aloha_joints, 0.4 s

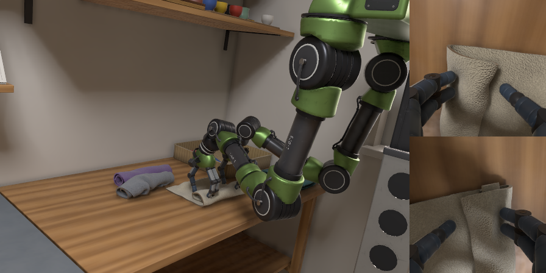R joints -21 6 109 -13 -84 -158, 500 -78 36, -13 0 -99, -99 5 13, 57, tips 0 -38 146, 12 36 147, -12 37 147. L joints -20 5 109 -13 -84 -159, 500 88 38, -13 0 -99, 99 6 -13, 57, tips 0 38 146, 12 -37 147, -12 -37 147. Torso joints 588. Base. Camera -292 1039 533, 63 -74 -23, -73 -67 13
[-0.349, 0.094, 1.909, -0.221, -1.470, -2.775, 0.45, 0.000, 0.038, 0.146, 0.012, -0.037, 0.147, -0.012, -0.037, 0.147, -0.372, 0.104, 1.894, -0.231, -1.471, -2.763, 0.45, 0.000, -0.038, 0.146, 0.012, 0.036, 0.147, -0.012, 0.037, 0.147, 0.588, 0.000, 0.000, 0.000]

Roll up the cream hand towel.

[-0.392, -0.012, 2.053, -0.293, -1.375, -2.733, 0.37, 0.000, 0.032, 0.146, 0.012, -0.032, 0.147, -0.012, -0.032, 0.146, -0.418, -0.001, 2.040, -0.309, -1.376, -2.719, 0.37, 0.000, -0.032, 0.145, 0.012, 0.032, 0.146, -0.012, 0.032, 0.146, 0.588, 0.000, 0.000, 0.000]
